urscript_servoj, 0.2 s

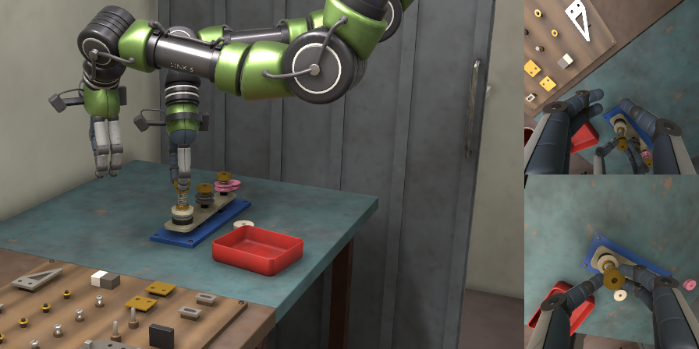R joints -27 31 54 29 -88 81, 567 65 113, 11 -15 -98, 55 -82 18, 18, tips 0 -17 143, 12 17 146, -12 19 146. L joints 3 20 79 29 -71 132, 640 203 170, 0 0 -100, 74 -67 0, 23, tips 0 20 145, 12 -19 146, -12 -19 146. Torso joints 829. Base. Camera -99 1277 560, 37 -88 -30, -92 -39 2
servoj([-0.4787, 0.5368, 0.9365, 0.5136, -1.5313, 1.4215]) # right
rq_move(218) # right
set_thumb([0.000, -0.017, 0.143]) # right
set_index([0.012, 0.017, 0.146]) # right
set_middle([-0.012, 0.019, 0.146]) # right
servoj([0.0555, 0.3418, 1.3822, 0.5047, -1.2355, 2.2998]) # left
rq_move(209) # left
set_thumb([0.000, 0.020, 0.145]) # left
set_index([0.012, -0.019, 0.146]) # left
set_middle([-0.012, -0.019, 0.146]) # left
set_torso([0.829])
set_base([0.000, 0.000, 0.0000])

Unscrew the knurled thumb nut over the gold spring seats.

servoj([-0.4851, 0.6100, 0.8137, 0.3798, -1.7848, 0.8151]) # right
rq_move(248) # right
set_thumb([0.000, 0.022, 0.116]) # right
set_index([0.012, -0.017, 0.127]) # right
set_middle([-0.012, -0.016, 0.128]) # right
servoj([0.0544, 0.3434, 1.3792, 0.5040, -1.2342, 2.3001]) # left
rq_move(208) # left
set_thumb([0.000, 0.021, 0.146]) # left
set_index([0.012, -0.019, 0.147]) # left
set_middle([-0.012, -0.019, 0.147]) # left
set_base([0.000, 0.000, -0.0005])
